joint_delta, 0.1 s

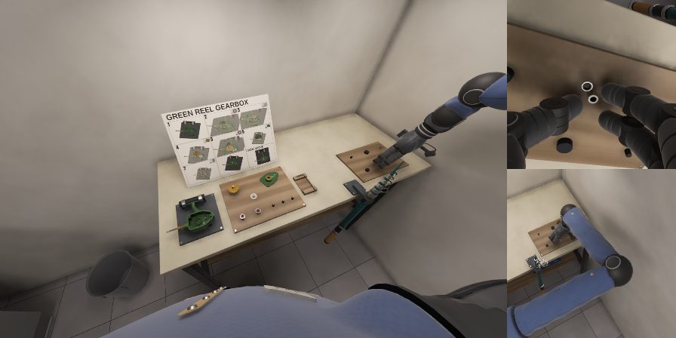R joints -29 111 10 107 -52 19 -3, 646 -599 34, 14 22 -97, -56 82 11, 16, tips 0 -20 176, 15 19 178, -15 19 178. Torso joints 598. Base. Camera 132 -11 591, 66 -1 -76, -2 -100 -1

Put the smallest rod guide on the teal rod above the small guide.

R500500500500500500500495t500504500i500495500m500496500 B500500500
